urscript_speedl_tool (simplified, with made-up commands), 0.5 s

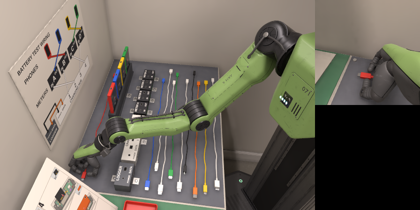R -255 828 445, -11 90 -41, -97 0 26, 10, tips 17 29 106, 18 64 108, 6 43 74, -10 40 66. Base. Camera 824, 0 73 69, 100 0 0

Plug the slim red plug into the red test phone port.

speedl(in_tool([-0.002, -0.001, 0.003, 0.00, 0.00, 0.00]), a=5)
rq_move(247)
set_thumb([0.000, 0.009, 0.001])
set_index([0.000, -0.010, -0.001])
set_middle([0.000, 0.000, 0.000])
set_ring([0.000, 0.000, 0.000])
set_base([0.000, 0.000, 0.000])
